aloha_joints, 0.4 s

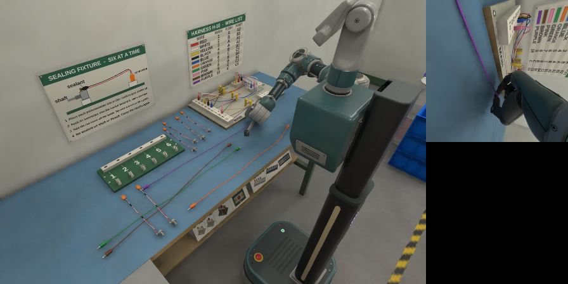R joints 84 35 -121 121 32 -109 83, 445 -196 812, -5 -71 -71, 100 -6 -1, 0, tips 18 37 106, 19 58 108, 6 46 62, -10 43 56, -22 42 50. Torso joints 650. Base. Camera -186 735 1608, 55 -53 -65, -70 -72 -1
[1.465, 0.608, -2.113, 2.116, 0.559, -1.899, 1.454, 0.00, 0.018, 0.037, 0.106, 0.019, 0.058, 0.108, 0.006, 0.046, 0.062, -0.010, 0.043, 0.056, -0.022, 0.042, 0.050, 0.650, 0.000, 0.000, 0.000]

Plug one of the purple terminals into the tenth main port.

[1.472, 0.647, -2.126, 2.134, 0.540, -1.884, 1.443, 0.00, 0.019, 0.045, 0.101, 0.020, 0.048, 0.102, 0.006, 0.046, 0.062, -0.010, 0.044, 0.056, -0.021, 0.042, 0.051, 0.650, 0.000, 0.000, 0.000]
